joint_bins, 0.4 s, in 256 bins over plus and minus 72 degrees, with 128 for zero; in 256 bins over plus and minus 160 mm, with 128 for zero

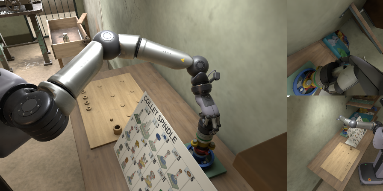R joints 108 -7 -69 81 32 -61 76, 423 -488 215, 0 0 -100, -63 -77 0, 54, tips 12 6 104, 20 73 105, 6 73 105, -9 34 55. Torso joints 848. Base. Camera -101 -566 730, 66 42 -62, 53 -85 -1

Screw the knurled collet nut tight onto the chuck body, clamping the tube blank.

121 142 124 101 130 92 165 115 130 137 126 127 122 127 128 123 127 128 127 126 128 128 128 128
